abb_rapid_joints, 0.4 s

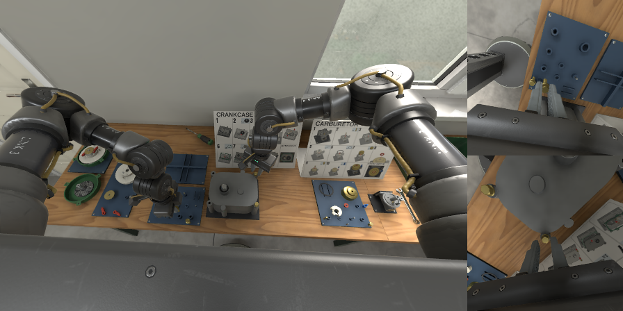R joints 87 8 -113 98 -67 -7 -147, 462 -72 138, 0 0 -100, 55 83 0, 21. L joints 79 31 -119 136 -72 -31 107, 302 229 120, 0 1 -100, 100 6 0, 12. Torso joints 874. Base. Head 3 56. Camera 121 4 749, 56 3 -83, 5 -100 0
T_ROB_R: MoveAbsJ [86.5,8.2,-112.9,98.0,-67.3,-6.5,-147.5], vmax, fine, tool0;
T_ROB_R: g_MoveTo 21.1;
T_ROB_L: MoveAbsJ [79.2,30.8,-118.7,136.5,-72.4,-31.1,106.7], vmax, fine, tool0;
T_ROB_L: g_MoveTo 12.2;
Set_torso [873.7];
Set_base [0.0,0.0,0.0];
Set_head [2.9,56.1];

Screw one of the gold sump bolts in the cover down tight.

T_ROB_R: MoveAbsJ [86.5,8.2,-112.9,97.9,-67.3,-6.5,-147.5], vmax, fine, tool0;
T_ROB_L: MoveAbsJ [85.4,18.9,-119.4,134.5,-70.2,-24.3,133.4], vmax, fine, tool0;
T_ROB_L: g_MoveTo 0.2;
Set_head [2.9,56.0];
